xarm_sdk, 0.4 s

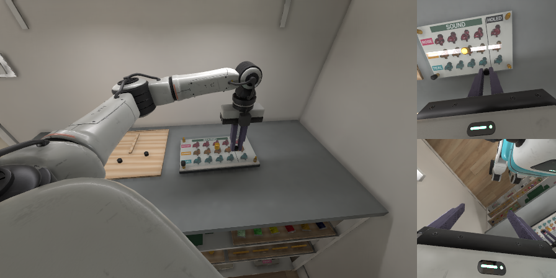R 293 -231 383, 0 0 -100, 0 100 0, 128. L 523 281 95, -1 1 -100, 77 -64 -1, 17. Base. Head 43 39. Camera 133 58 487, 57 53 -63, 68 -73 0
right.set_servo_cartesian([292.5, -231.4, 383.1, -180.0, 0.1, 179.9])
right.set_gripper_position(850)
left.set_servo_cartesian([522.8, 280.8, 95.0, -179.3, 0.2, 50.0])
left.set_gripper_position(110)
base.move(0.0, 0.0, 0.0)
head.move(43.0, 39.0)

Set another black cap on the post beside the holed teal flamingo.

left.set_servo_cartesian([569.4, 226.0, 79.8, -179.8, 0.0, 50.0])
left.set_gripper_position(0)
base.move(-0.1, 0.0, 0.0)
